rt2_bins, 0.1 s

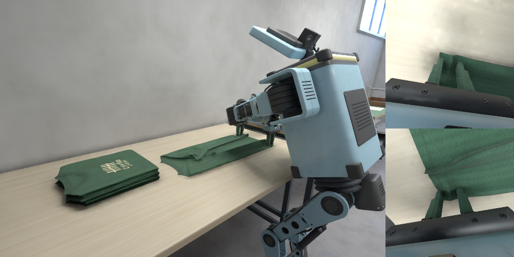R 555 -158 17, 1 0 -100, 0 100 0, 29. L 319 -160 17, 0 -1 -100, 1 100 -1, 28. Base. Camera -356 1017 484, 74 -61 -29, -63 -78 2

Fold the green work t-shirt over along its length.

0 127 129 127 128 128 128 201 128 129 129 128 128 128 198 128 128 128
